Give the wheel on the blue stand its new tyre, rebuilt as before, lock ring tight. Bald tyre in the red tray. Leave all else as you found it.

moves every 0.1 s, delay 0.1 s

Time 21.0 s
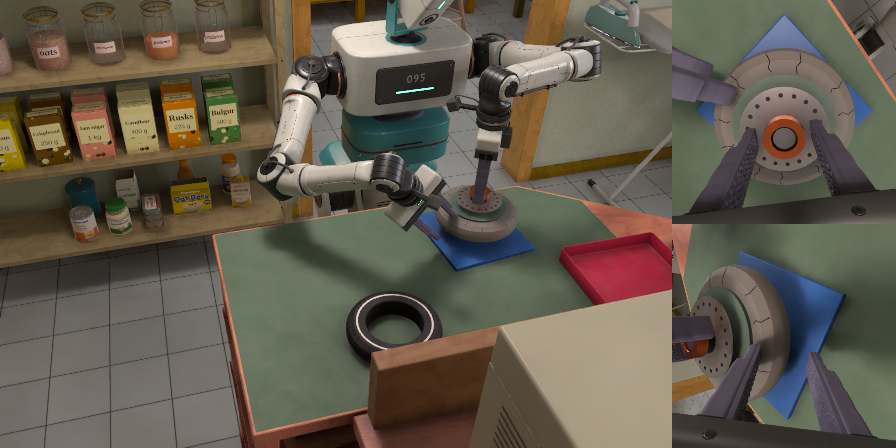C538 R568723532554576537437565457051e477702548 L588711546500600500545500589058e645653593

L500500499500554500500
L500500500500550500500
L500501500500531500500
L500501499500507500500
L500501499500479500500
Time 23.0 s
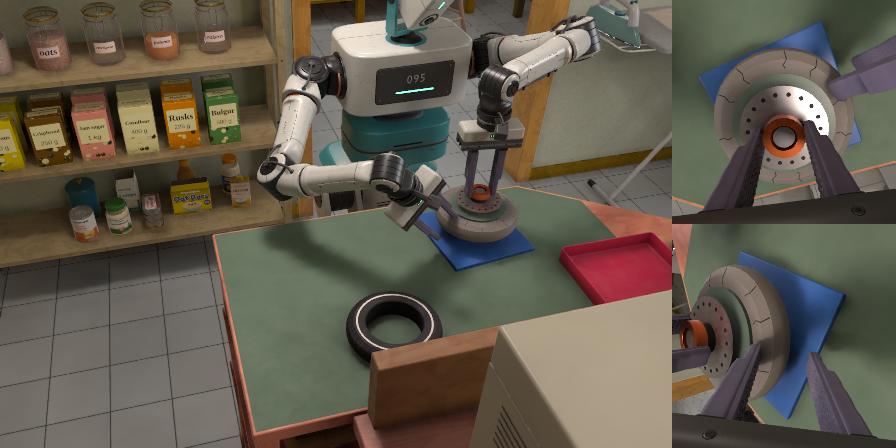C538 R568723532554576537438565457051e477702548 L588710545500600500406500467044e641640598

L499498500500446500500
L499498500500445500500
L499498500500445500500e491485507
L500498500500449500500
L500498500500468500500
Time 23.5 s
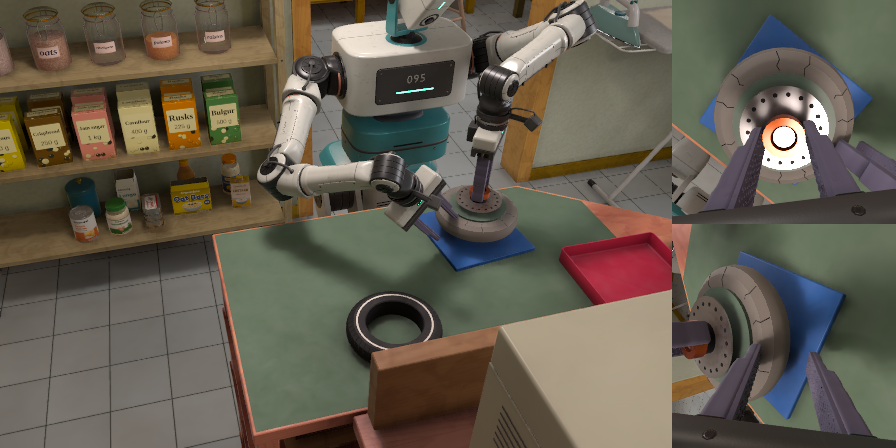C538 R568723532554576537438565457051e477703548 L588710545501600500479500402044e637633601

hold
hold
hold
L500499500500501501514
L500500500500502501500
L499500500500504500500
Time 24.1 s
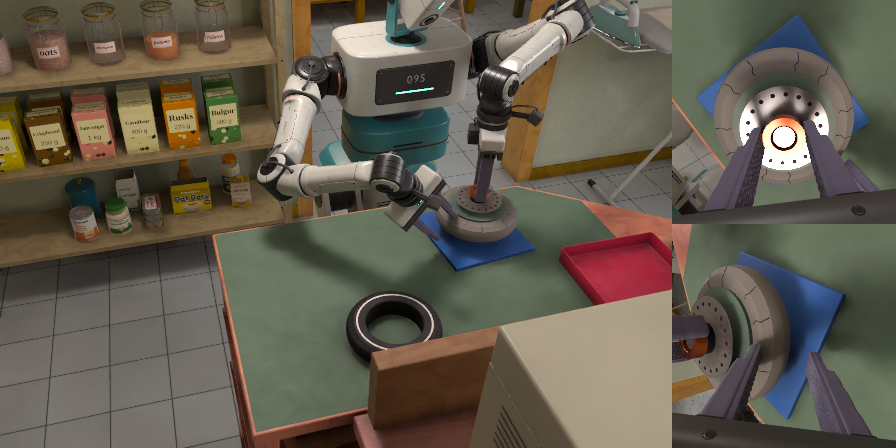C538 R568723532554576537437565457051e477702548 L588710546500600500487500401044e637632601

L499501500500509500500
L500502500500526500500
L501502500500544500500
L501501500500552500500
L500501500500554500500
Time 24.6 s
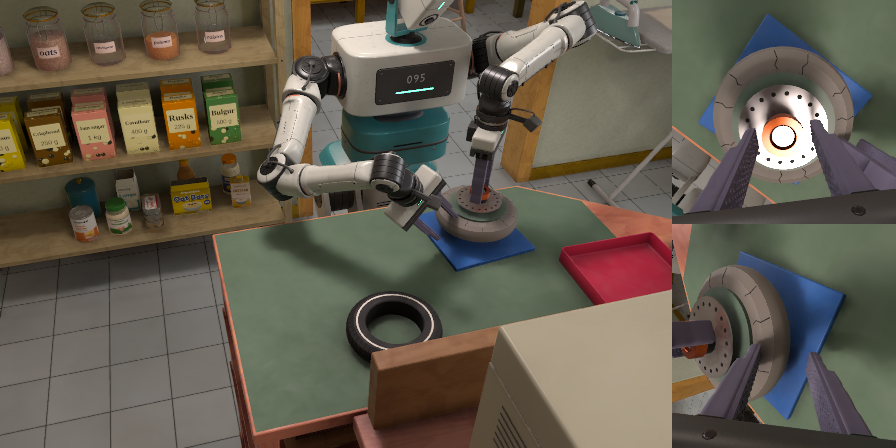C538 R568723532554576537437565457051e477702548 L588711545500600500450500413058e639635600

L500500500500554500500
L500500500500554500500e505510496
L500500500500554500500
L500500500500554500500
L500501500501554500500
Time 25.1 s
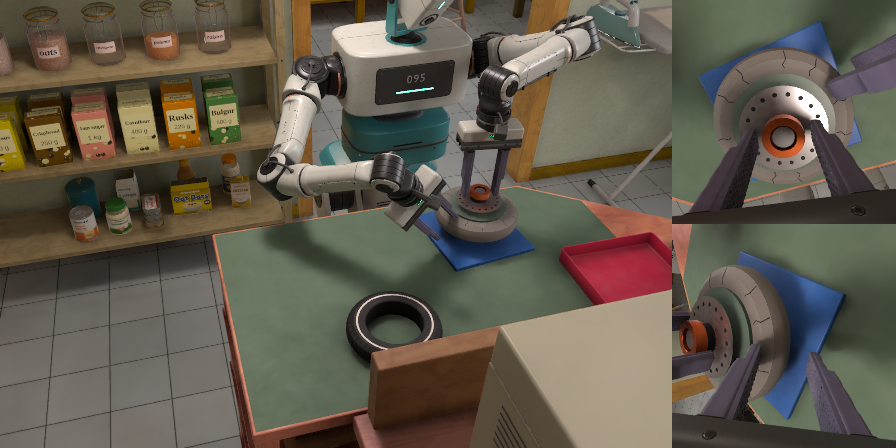C538 R568723532554576537437565457051e477702548 L588711546500600500400500498058e642642598

L500501500501554500500
L500500499500554500500e502508497
L500500499500554500500
L500500500500554500500
L500500500500553500500
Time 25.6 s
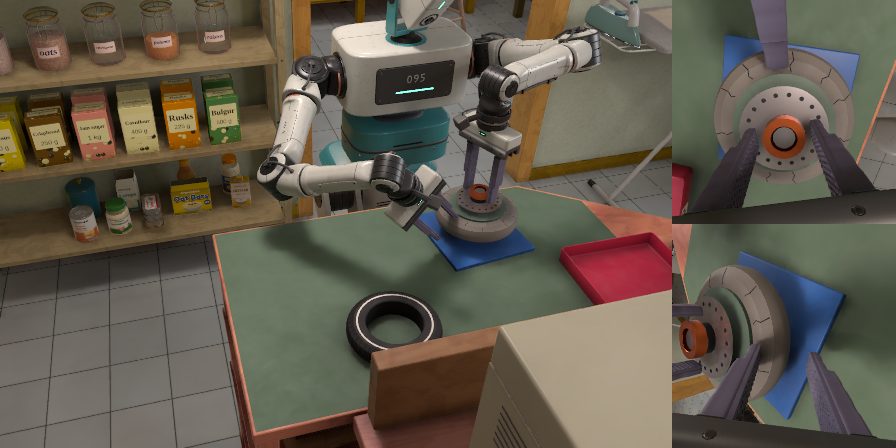C538 R568723532554576537438565457051e477702548 L588711545500600500456500590058e644649595

L500500500500553500500
L500501500500554500500e501506498
L500501500501554500500
L500500500501554500473
L500500500500554500500
